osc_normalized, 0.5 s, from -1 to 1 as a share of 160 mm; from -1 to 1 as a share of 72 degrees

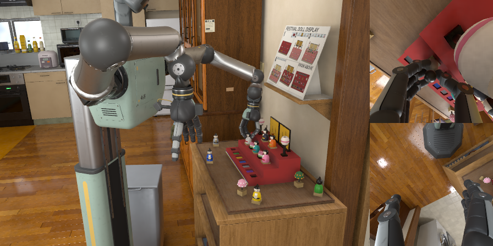R 337 -185 369, 0 0 -100, 0 100 0, 126, tips 0 -75 145, 23 74 147, 0 74 147, -23 74 147. L 389 597 134, -9 -9 -99, 96 -27 -6, 15, tips 0 16 145, 23 -10 146, 0 -17 147, -23 -10 146. Base. Camera 675 -1021 727, -35 88 -30, 93 36 -4

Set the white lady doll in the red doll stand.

[-0.002, 0.000, 0.001, 0.000, 0.000, 0.000, -1.00, 0.000, 0.000, 0.000, 0.000, 0.000, 0.000, 0.000, 0.000, 0.000, 0.000, 0.000, 0.000, 0.003, 0.003, 0.006, 0.000, 0.000, 0.000, 0.72, 0.000, 0.040, 0.014, 0.000, 0.000, 0.000, 0.000, -0.055, 0.016, 0.000, -0.007, 0.000, 0.000, 0.000, 0.000]
